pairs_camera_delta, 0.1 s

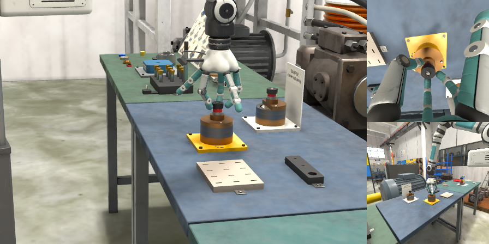R 92 -52 1655, -2 96 29, 74 -18 64, 39, tips 0 -28 147, 113 -37 129, 16 22 147, -17 22 147, -113 -36 129. Base. Camera 542, 2 -96 -29

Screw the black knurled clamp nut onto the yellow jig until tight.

position x=+0 y=+0 z=+0 rotation rx=+0.4 ry=-25.2 rz=-7.5 grip=-1 thumb thumb_x=+0 thumb_y=+0 thumb_z=+0 index index_x=+0 index_y=+0 index_z=+0 middle middle_x=+0 middle_y=+0 middle_z=+0 ring ring_x=+0 ring_y=+0 ring_z=+0 little little_x=+0 little_y=+0 little_z=+0
